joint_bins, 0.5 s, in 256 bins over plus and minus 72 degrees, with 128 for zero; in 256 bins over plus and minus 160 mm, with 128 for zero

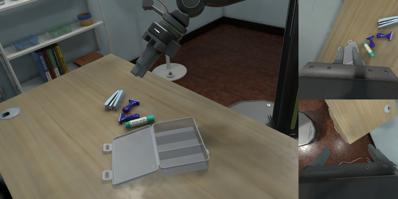R joints 43 -13 81 10 -109 90, 597 4 382, 13 33 -94, 91 33 25, 110. L joints -7 34 87 7 -37 -15, 481 532 186, 67 33 -67, -21 -78 -59, 22. Torso joints 931. Camera 355 1134 515, 15 -81 -56, -99 -9 -14

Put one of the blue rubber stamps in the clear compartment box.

128 128 128 128 128 128 255 139 121 127 144 102 154 51 128
